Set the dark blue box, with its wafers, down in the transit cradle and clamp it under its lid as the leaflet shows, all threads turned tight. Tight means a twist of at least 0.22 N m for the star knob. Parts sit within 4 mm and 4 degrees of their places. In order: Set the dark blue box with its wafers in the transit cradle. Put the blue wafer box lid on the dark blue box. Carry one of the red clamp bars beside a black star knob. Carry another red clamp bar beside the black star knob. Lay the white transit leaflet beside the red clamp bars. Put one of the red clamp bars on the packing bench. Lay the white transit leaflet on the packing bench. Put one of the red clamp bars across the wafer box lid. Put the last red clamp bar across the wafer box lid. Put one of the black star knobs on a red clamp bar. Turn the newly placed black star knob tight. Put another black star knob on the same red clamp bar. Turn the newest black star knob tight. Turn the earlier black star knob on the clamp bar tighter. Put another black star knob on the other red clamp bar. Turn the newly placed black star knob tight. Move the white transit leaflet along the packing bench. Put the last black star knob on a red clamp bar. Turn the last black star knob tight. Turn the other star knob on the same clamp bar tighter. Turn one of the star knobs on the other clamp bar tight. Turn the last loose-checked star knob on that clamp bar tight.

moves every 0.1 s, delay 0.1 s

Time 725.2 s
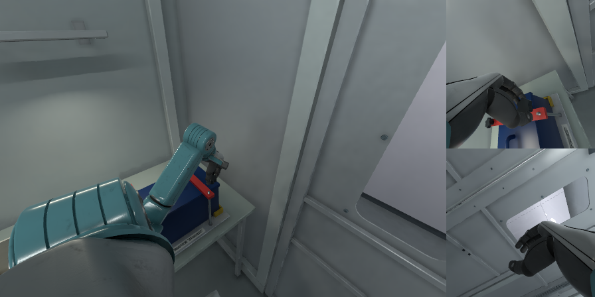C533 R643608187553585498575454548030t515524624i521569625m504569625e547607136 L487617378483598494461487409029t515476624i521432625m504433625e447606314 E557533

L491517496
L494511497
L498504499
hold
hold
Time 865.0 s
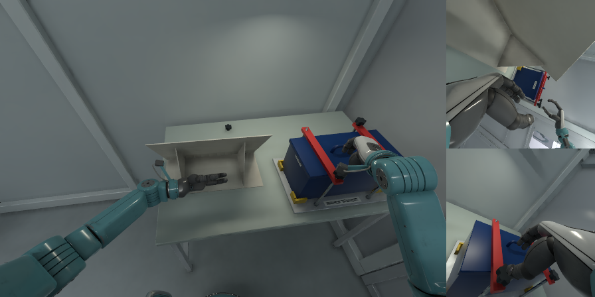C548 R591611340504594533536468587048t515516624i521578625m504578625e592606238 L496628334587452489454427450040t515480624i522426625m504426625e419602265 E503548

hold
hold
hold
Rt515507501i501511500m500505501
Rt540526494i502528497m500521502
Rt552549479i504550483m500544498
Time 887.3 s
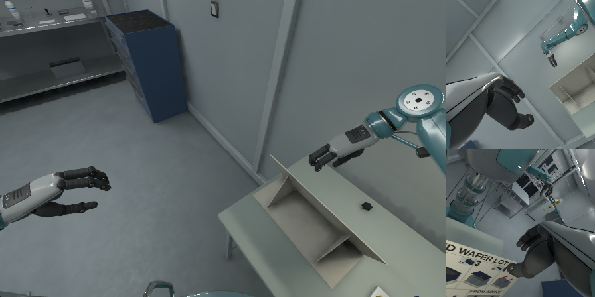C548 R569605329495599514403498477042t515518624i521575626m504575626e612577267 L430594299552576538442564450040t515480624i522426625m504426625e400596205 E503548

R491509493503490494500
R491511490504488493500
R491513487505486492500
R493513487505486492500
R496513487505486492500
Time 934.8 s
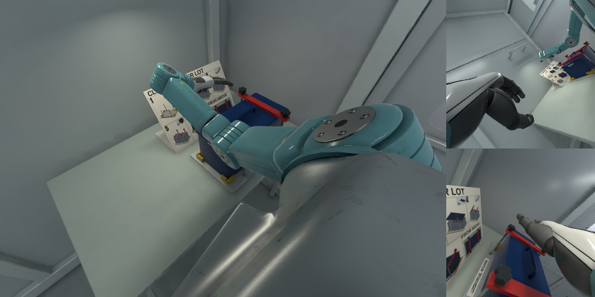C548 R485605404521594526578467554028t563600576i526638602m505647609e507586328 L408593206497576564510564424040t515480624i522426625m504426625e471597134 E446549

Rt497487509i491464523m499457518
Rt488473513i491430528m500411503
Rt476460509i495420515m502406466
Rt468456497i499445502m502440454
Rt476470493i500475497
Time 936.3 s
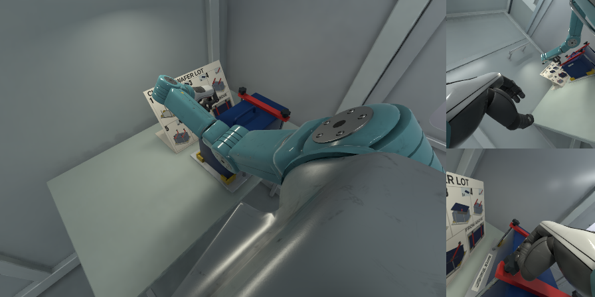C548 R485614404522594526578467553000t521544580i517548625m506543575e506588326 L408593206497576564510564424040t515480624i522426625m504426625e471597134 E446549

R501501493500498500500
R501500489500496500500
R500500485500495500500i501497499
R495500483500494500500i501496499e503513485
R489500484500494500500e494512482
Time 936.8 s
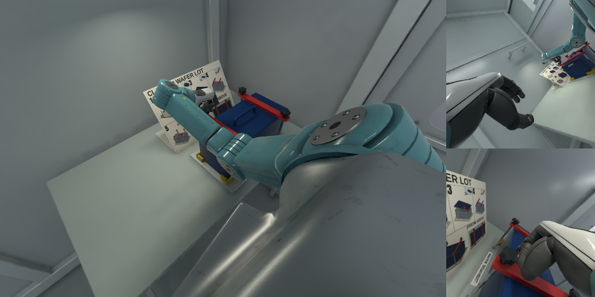C548 R485614399520594528575467558000t521544580i517551625m506543575e510592324 L408593206497576564510564424040t515480624i522426625m504426625e471597134 E446549

R483500490500493500500i501495498e488507485
R479500497500493500500i501494498
R479500507500493500500
R483500516500493500500
R493500520500493500500
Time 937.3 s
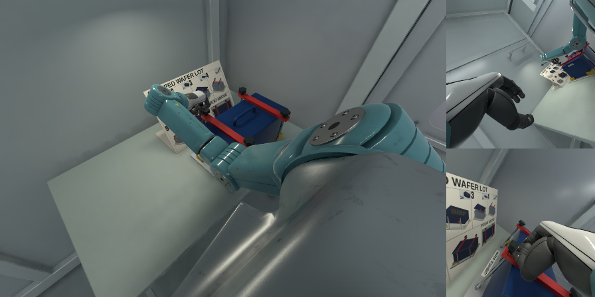C548 R477614397517594530567467566000t521544580i518544623m506543575e506594318 L408593206497576564510564424040t515480624i522426625m504426625e471597134 E446549

R502499519500493500500i499502501
R510499516500493500500i499504501
R517500513501493500500
R523500506501493500500i498508503
R524499496500493500500i498508503
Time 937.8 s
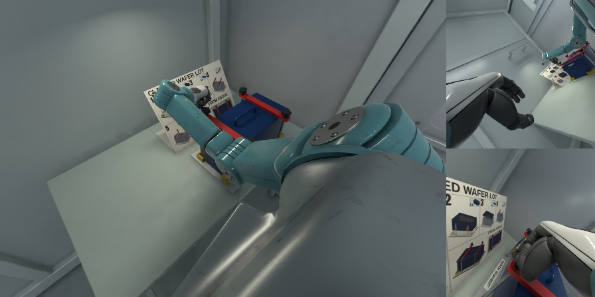C548 R480614405512594532557467575000t521543580i518545624m506543575e512595321 L408593206497577564510564424040t515480624i522426625m504426625e471597133 E446549

R522500486499494500500i499504501
R513499480500493500500i500501500
R503501480500493500500i500499500
R495501481500494500500
R487500485500494500500i500498500
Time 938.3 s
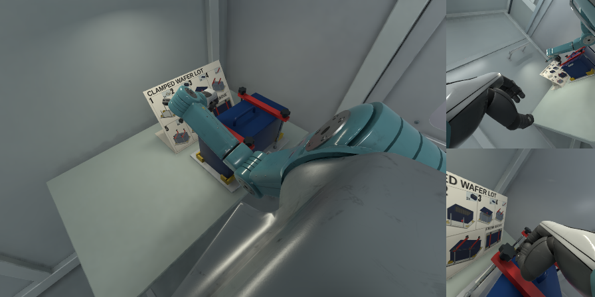C548 R485614398508594533549467581000t521544580i516552626m506543575e521601317 L408593206497576564510564424040t515480624i522426625m504426625e471597134 E446549

R482500491500493500500i500497499
R479500500500492500500i501493498
R476500509500492501500
R481501518500493500500i500499500
R493501520500493500500i500502501
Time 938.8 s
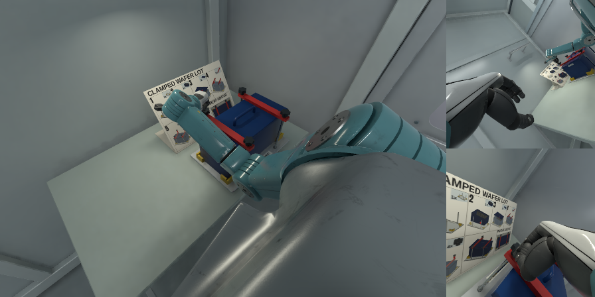C548 R477615397505594534539467586000t521544580i518544623m506543575e520601315 L408593206497576564510564424040t515480624i522426625m504426625e471597134 E446549

R505499519500493500500
R512499517500493500500i499503501
R519500512500493500500e524500506
R524500505500494500500
R526500495500494499500i499504501
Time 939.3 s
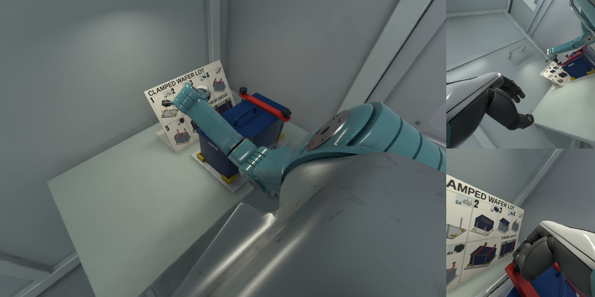C548 R481615405500594534527467591000t521544580i517550625m506543575e528600319 L408594206497577564510564424040t515480624i522426625m504426625e471597133 E446549

R520500485500493500500
R509500481500493500500i500499500
R500501480500493500500
R492500482500493500500
R486500485500493500500i500497499
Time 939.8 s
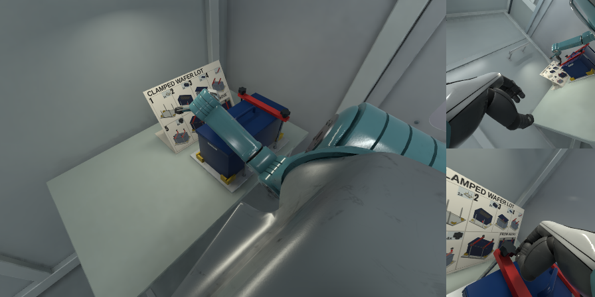C548 R485615397496594534515467593000t521544580i517552626m506543575e537603314 L408593206497576564510564424040t515480624i522426625m504426625e471597134 E446549

R480500493500493501500i500496499
R475500501500492501500i500496499
R480501511500493500500
R489500517500493500500i499503501
R498500519500493501500i499503501
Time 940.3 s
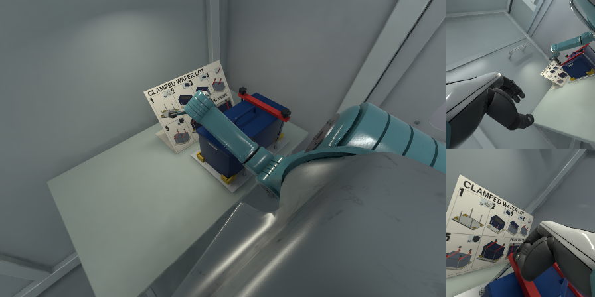C548 R477615397492594533505467594000t521544580i518543623m506543575e535603316 L408594206497576564510564424040t515480624i522426625m504426625e471597134 E446549

R504500519500494500500i499506502
R506500513500497500500i499504502
Ri499504501
Ri499505501
Ri499503501
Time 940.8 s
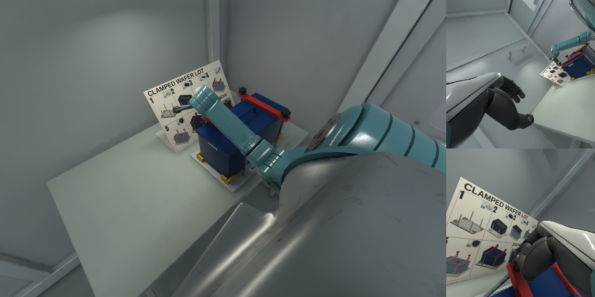C548 R476615403489594532498467594000t521544580i517546624m506543575e536601319 L408594206497576564510564424040t515480624i522426625m504426625e471597134 E446549

R504499501i499504501
hold
Ri500501500
Ri500501501
hold
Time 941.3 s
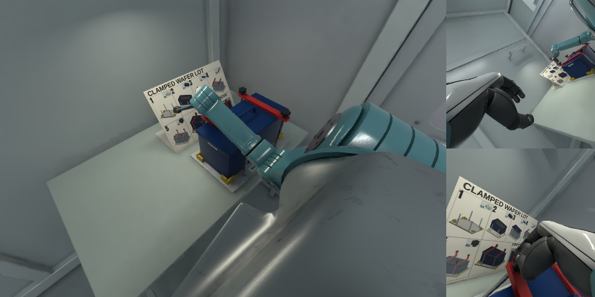C548 R477615403489594532498467594000t521544580i517550625m506543575e536601319 L408593206497576564510564424040t515480624i522426625m504426625e471597134 E446549

R503500501
R505500502500499500500
R508500504500498499500i500498499e511497504
R512500505500497499500
R515501503500496500500
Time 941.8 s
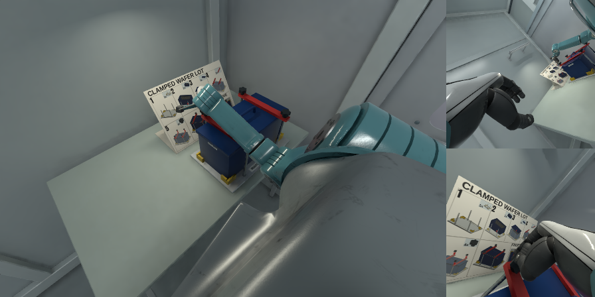C548 R479615405489594532495467594000t521544580i517551625m506543575e540599321 L408593206497576564510564424040t515480624i522426625m504426625e471597134 E446549

R518500498500494500500i499499500
R518500493500494500500i500497499
R514500488500494500500
R508500484500494500500
R500500482500493500500i500495498
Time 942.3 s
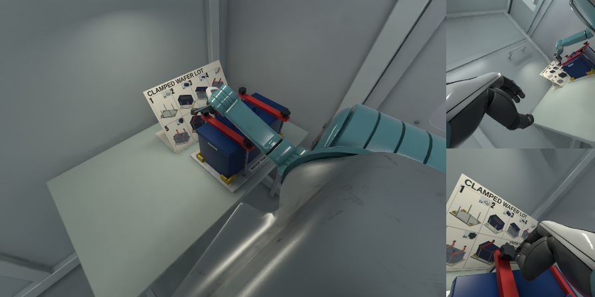C548 R486615402486594531487467593000t521544580i516553626m506543575e549599319 L408593206497576564510564424040t515480624i522426625m504426625e471597134 E446549

R493500482499493500500i501493498
R486500486499493500500i501493498
R479500492500493501500i501493498
R479500500500494501500i501495498
R483500508500494500500i500499500
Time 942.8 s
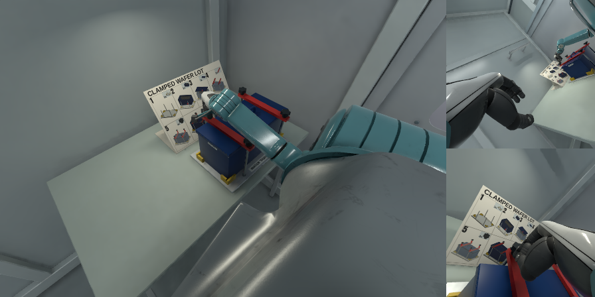C548 R481615395482594529476467591000t521544580i518544623m506543575e553600317 L408593206497576564510564424040t515480624i522426625m504426625e471597134 E446549

R488500514500494500500i499502501
R494500517500494500500i499504501
R502499519500494500500i499504502
R509500519500494500500i499506502
R517500516501494500500i499506503
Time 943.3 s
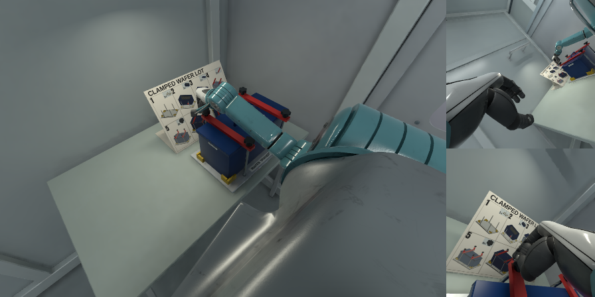C548 R477615403478594526464467588000t521544580i518544623m506543575e551595324 L408594206497576564510564424040t515480624i522426625m504426625e471597134 E446549

R523500510501494499500i499504502
R523500501500494500500i500499500
R519500493500494500500i500501500
R513500486500493500500i500498499
R507500483500493500500i500497499
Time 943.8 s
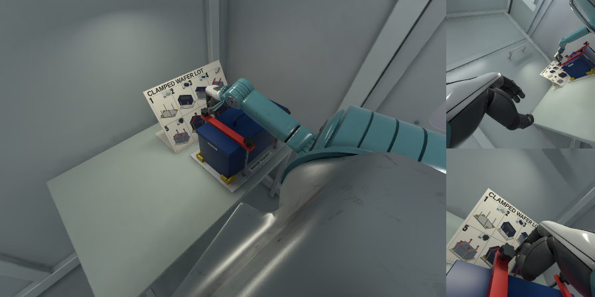C548 R486615403476594525455467583000t521544580i516553626m506543575e563591324 L408593206497576564510564424040t515480624i522426625m504426625e471597134 E446549

R500500482499494500500i501495499
R496500485499495500500
R495500490i500499500
R498498495
R502493497
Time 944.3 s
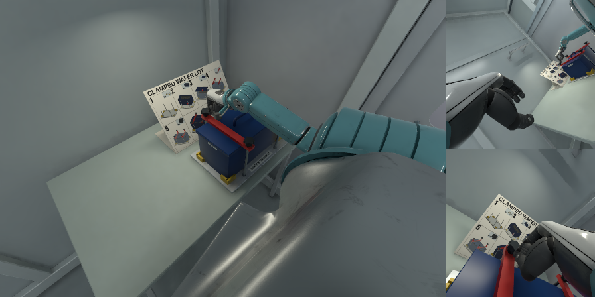C548 R486615397474594522449467580000t521544580i517546624m506543575e567590322 L408593206497576564510564424040t515480624i522426625m504426625e471597134 E446549

R503486498
R500478500e505490508
R498478501
R499487501
R500496500
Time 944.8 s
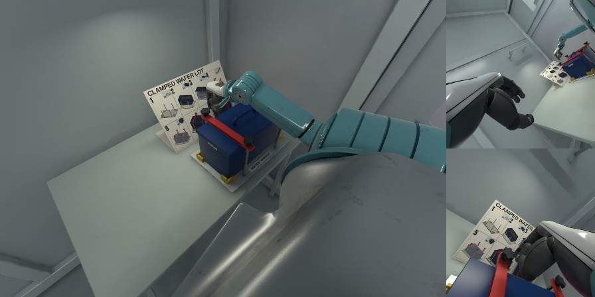C548 R486606397474594522449467580000t521544580i517547624m506543575e568586325 L408593206497576564510564424040t515480624i522426625m504426625e471597134 E446549

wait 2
Rt500500501i500503501
Rt499501511i499515504m500501508
Rt497487534i498534505m499506527
Rt495461542i501547501m498532545
Rt495449531i503542497m498554540
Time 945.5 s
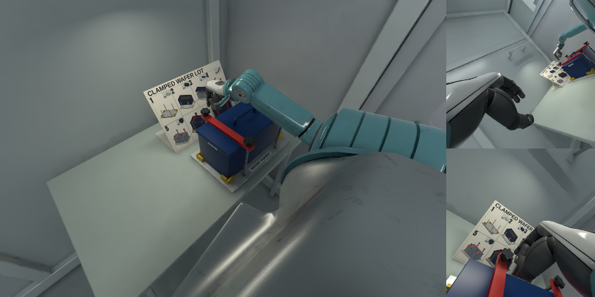C548 R486606397474594522449467580000t520544593i516561628m506543585e568586325 L408593206497576564510564424040t515480624i522426625m504426625e471597134 E446549

Rt497457512i505526496m498550523
Rt499475499i504517496m501531505
Rm501517500
hold
hold
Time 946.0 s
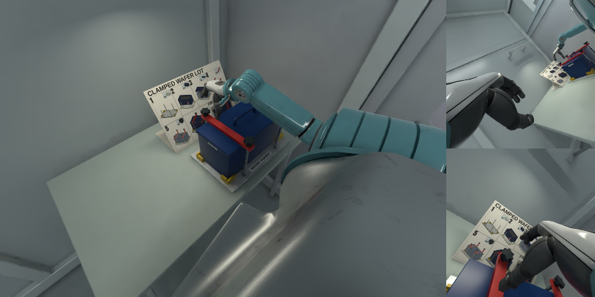C548 R486606397474594522449467580096t516489623i521604625m504603625e568586325 L408593206497576564510564424040t515480624i522426625m504426625e471597134 E446549

hold
hold
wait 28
R499491501500499499500t500510502i500496501m500496500
R498484501499497498500t500516502i500491501m500490500
R496485502497493495500t500517501i500488501m500488500
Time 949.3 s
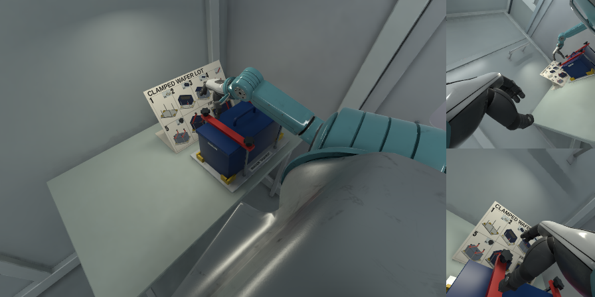C548 R486604397475594522448468579096t516493624i521603625m504604625e568585326 L408593206497576564510564424040t515480624i522426625m504426625e471597134 E446549

R495492503496489493500t499512500i500488500m500488500
R495496505496488492500t499511500i500489500m500488500
R495499505496489492500i500489500m500488500
R495500504496491494500t500507500i500489500m500488500
R496500503497493496500t501506500i500499500m500501500
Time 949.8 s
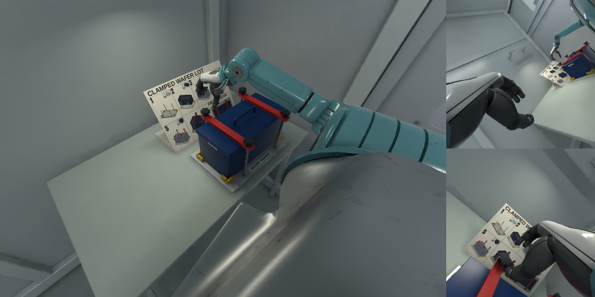C548 R483601398485598511430482569055t515513625i521583626m504583625e566573337 L408593206497576564510564424040t515480624i522426625m504426625e471597134 E446549

R498500502t501512499i500498500m500501500
R500500501499499499500t500501500i500497500m500496500
R500500500t500503500i500493500m500494500
Rt500495500i500498500m500499500
Rt500498500i500499500m500499500
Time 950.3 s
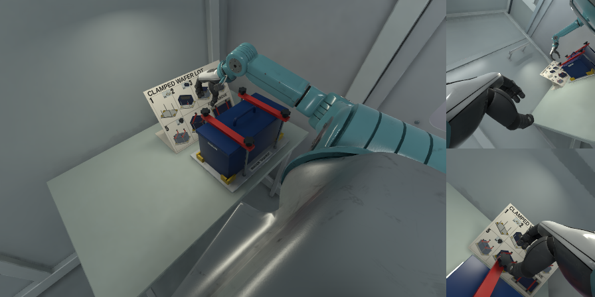C548 R483601399487599508427485567045t515518624i521577626m504580625e565572338 L408593206497576564510564424040t515480624i522426625m504426625e471597134 E446549

Rt500497500i500501500m500499500e493513496
Re484526491
Re478531489
Rm500499500e475529489
Re473526489
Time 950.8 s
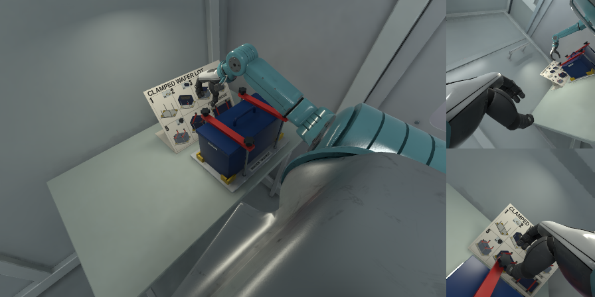C548 R483601399486599508427484567048t515516624i521578626m504579625e560580335 L408593206497576564510564424040t515480624i522426625m504426625e471597134 E446549

Re470524488
Re468521489
Re475515492
hold
R500500500
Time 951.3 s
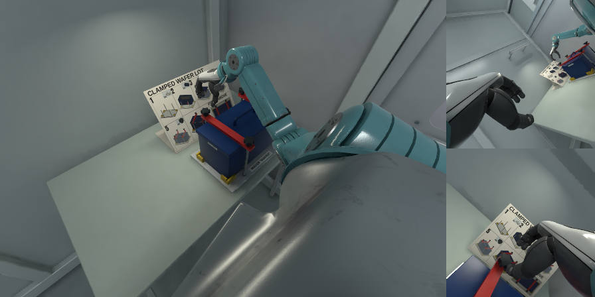C548 R483601399486599508427484567048t515516624i521578626m504578625e544592329 L408593206497576564510564424040t515480624i522426625m504426625e471597134 E446549

hold
hold
R498501501499497498500
R497502503498494496500
R496503504498492495500
R495504504497492494500
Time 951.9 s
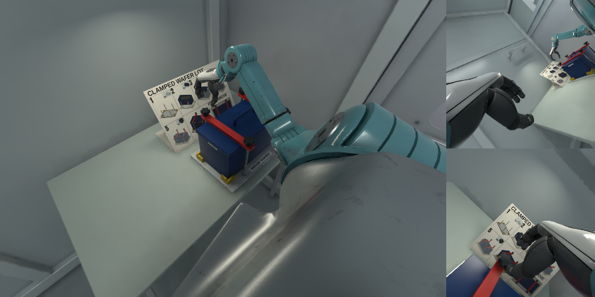C548 R482601399489599507424487564048t515516624i521578626m504578625e544590331 L408593206497576564510564424040t515480624i522426625m504426625e471597134 E446549

R496505504496491494500
R496507504496491494500
R497509504498494496500
R498509502499496498500
R499506501
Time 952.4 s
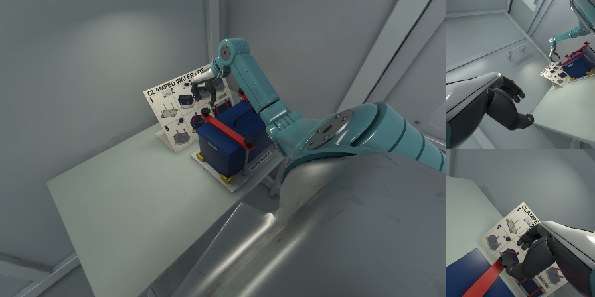C548 R481605401499600500415499552048t515516624i521578626m504578625e540584337 L408593206497576564510564424040t515480624i522426625m504426625e471597134 E446549

hold
hold
hold
R500504500500497499500
R500507500500495499500
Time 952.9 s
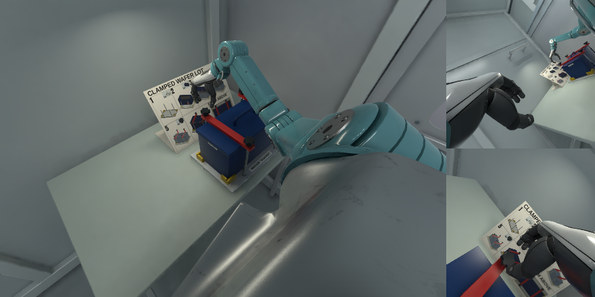C548 R480606401499600500414499551048t515516624i521578626m504578625e540584337 L408593206497576564510564424040t515480624i522426625m504426625e471597134 E446549

R500508500500493500500
R500508500500493501500
R500507500500493500500
R500508500500494500500
R500510500500496500500
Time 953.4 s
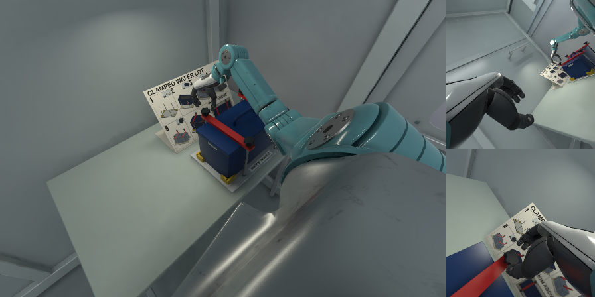C548 R480610401500600500408500540048t515516624i521578626m504578625e540584337 L408593206497576564510564424040t515480624i522426625m504426625e471597134 E446549

R500513500
R500511500
R500508500t500503500i500497500m500497500
Rt500505500i500494500m500495500
Rm500495500
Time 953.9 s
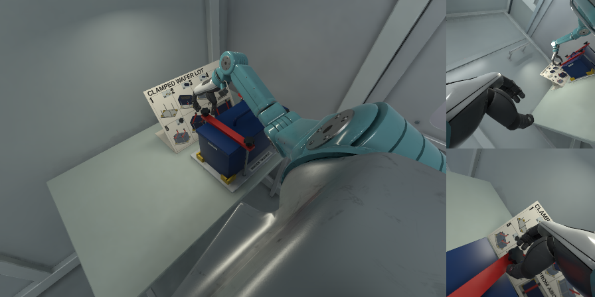C548 R480615401500600500407500538045t515517624i521577626m504577625e540585337 L408593206497576564510564424040t515480624i522426625m504426625e471597134 E446549

Rt500504500i500494500m500495500
Rt500504500i500494500m500495500
Rt500504500i500494500m500495500
Rt500504500i500494500m500495500
Rt500501500i500499500m500495500
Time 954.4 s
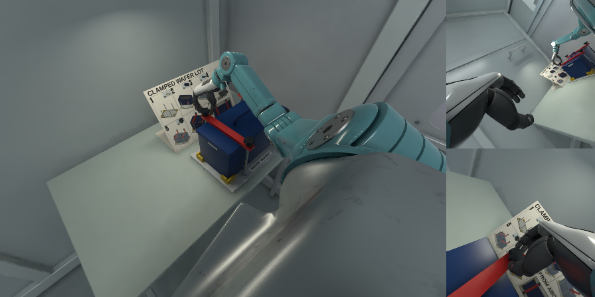C548 R480615401500600500407500538031t515523625i521569626m504569626e540585336 L408593206497576564510564424040t515480624i522426625m504426625e471597134 E446549

Rt500505499i500495498m500498499
Rt501517496i499487496m500495498
Rt502528491i499480493m500492496
Rt503531489i499478493m500490496
Rm500490496
hold
Ri499478492
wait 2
R500500499500517500500
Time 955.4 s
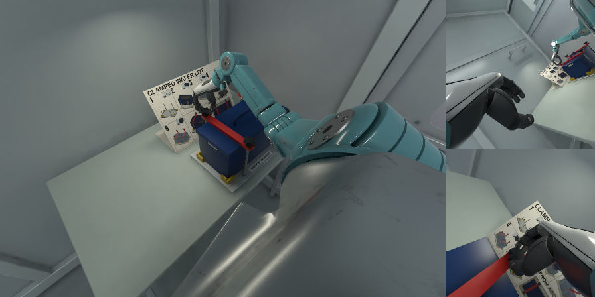C548 R480615401500600500407500538027t515525624i522567626m504567625e540585336 L408593206497576564510564424040t515480624i522426625m504426625e471597134 E446549

R500500499500535500500e499517484
R500500499500542500500
R500500500500540500500
R500500500500526500500
hold
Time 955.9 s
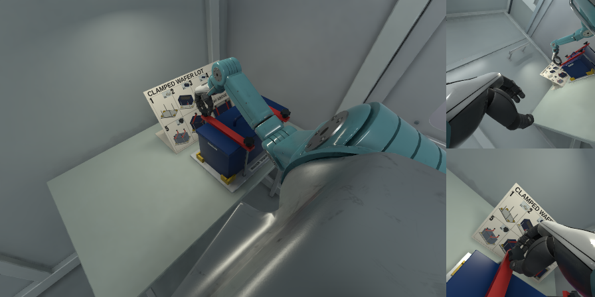C548 R480616401499600500440500580026t513526624i523567625m504567624e538592330 L408594206497576564510564424040t515480624i522426625m504426625e471597134 E446549

Rt506526491i497480493m501492497
Rt506520494i497484495m501494498
R500499500500503499500
R500500500500515499500
R500500499500527500500t505521494
